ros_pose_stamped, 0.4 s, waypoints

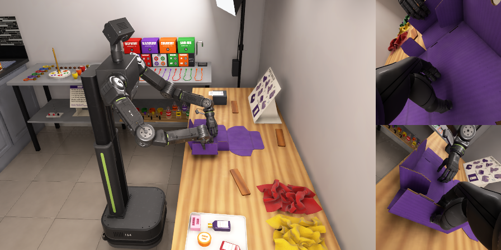R 540 -180 75, 2 9 -100, 21 97 9, 0, tips 11 28 104, 16 37 102, 5 40 103, -11 44 103, -23 48 92. L 570 54 14, 1 -1 -100, -26 96 -1, 51, tips 12 -8 104, 17 -71 105, 3 -71 105, -10 -71 102, -23 -73 92. Base. Camera 567 -1558 1037, -7 86 -51, 100 7 -3
right_pose: {position: {x: 0.5399, y: -0.1795, z: 0.0746}, orientation: {x: 0.107, y: 0.993, z: 0.046, w: 0.006}}
right_gripper: {position: 0.0000}
right_thumb: {thumb_x: 0.0112, thumb_y: 0.0276, thumb_z: 0.1040}
right_index: {index_x: 0.0165, index_y: 0.0370, index_z: 0.1022}
right_middle: {middle_x: 0.0048, middle_y: 0.0404, middle_z: 0.1032}
right_ring: {ring_x: -0.0107, ring_y: 0.0436, ring_z: 0.1032}
right_little: {little_x: -0.0232, little_y: 0.0480, little_z: 0.0925}
left_pose: {position: {x: 0.5696, y: 0.0543, z: 0.0145}, orientation: {x: -0.133, y: 0.991, z: -0.003, w: 0.003}}
left_gripper: {position: 0.0507}
left_thumb: {thumb_x: 0.0124, thumb_y: -0.0077, thumb_z: 0.1040}
left_index: {index_x: 0.0175, index_y: -0.0710, index_z: 0.1051}
left_middle: {middle_x: 0.0033, middle_y: -0.0709, middle_z: 0.1049}
left_ring: {ring_x: -0.0104, ring_y: -0.0709, ring_z: 0.1022}
left_little: {little_x: -0.0232, little_y: -0.0729, little_z: 0.0919}
base: {forward: 0.0000, left: 0.0000, turn_left: 0.000}

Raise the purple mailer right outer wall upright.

right_pose: {position: {x: 0.5416, y: -0.1222, z: 0.1136}, orientation: {x: 0.151, y: 0.988, z: 0.004, w: 0.000}}
right_thumb: {thumb_x: 0.0190, thumb_y: 0.0628, thumb_z: 0.0851}
right_index: {index_x: 0.0165, index_y: 0.0279, index_z: 0.0971}
right_middle: {middle_x: 0.0038, middle_y: 0.0363, middle_z: 0.1012}
right_ring: {ring_x: -0.0094, ring_y: 0.0369, ring_z: 0.0997}
right_little: {little_x: -0.0225, little_y: 0.0417, little_z: 0.0904}
left_pose: {position: {x: 0.5686, y: 0.0566, z: 0.0062}, orientation: {x: -0.133, y: 0.991, z: 0.000, w: 0.000}}
left_gripper: {position: 0.0351}
left_thumb: {thumb_x: 0.0115, thumb_y: -0.0128, thumb_z: 0.1038}
left_index: {index_x: 0.0176, index_y: -0.0708, index_z: 0.1053}
left_middle: {middle_x: 0.0035, middle_y: -0.0675, middle_z: 0.1059}
left_ring: {ring_x: -0.0104, ring_y: -0.0715, ring_z: 0.1022}
left_little: {little_x: -0.0231, little_y: -0.0735, little_z: 0.0918}
base: {forward: 0.0000, left: 0.0001, turn_left: 0.000}
